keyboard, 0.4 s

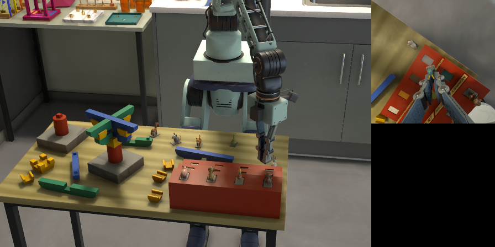R 201 814 1260, 0 100 0, 63 0 -78, 7. Base. Camera 927, -1 49 87, 100 3 0

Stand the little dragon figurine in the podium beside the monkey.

> d3 f4 s38 q30 x6
